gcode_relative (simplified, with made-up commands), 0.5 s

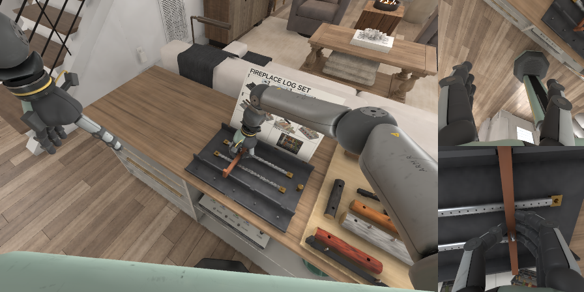R 606 -46 54, 0 12 -99, 49 87 10, 10, tips 0 -14 144, 23 14 147, 0 14 146, -23 13 147. L 376 344 382, 0 0 -100, 0 -100 0, 126, tips 0 76 145, 23 -74 147, 0 -74 147, -23 -74 147. Base. Camera 130 8 732, 60 5 -80, 8 -100 0

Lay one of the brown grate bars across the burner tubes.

T1 G91 G1 X-0.1 Y0.3 Z-2.2 A0.0 B0.0 C0.0 S11.9
T1 M100 (thumb) 0.0 -28.4 15.1
T1 M100 (index) 0.0 18.6 7.1
T1 M100 (middle) 0.0 16.1 6.3
T1 M100 (ring) 0.0 18.4 7.6
T2 G91 G1 X-0.3 Y-0.1 Z0.2
